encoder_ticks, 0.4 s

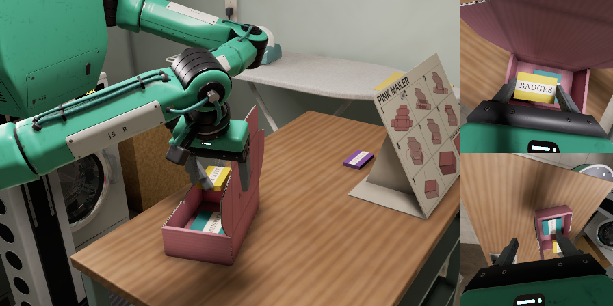R joints 71 38 -64 90 90 -93 -50, 632 -172 229, -7 31 -95, -99 -17 2, 80. L joints 71 19 -92 114 43 -98 105, 516 9 124, 46 9 -88, 19 -98 -1, 83. Torso joints 683. Base. Camera 987 -801 633, -42 79 -44, 89 45 -5
2857,2483,1324,3074,3071,984,1475,80,2858,2262,999,3348,2541,935,3238,83,683,0,0,2048

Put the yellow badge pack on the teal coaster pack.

2857,2483,1324,3075,3071,985,1475,80,2803,2202,944,3237,2469,1012,3237,79,683,0,0,2048
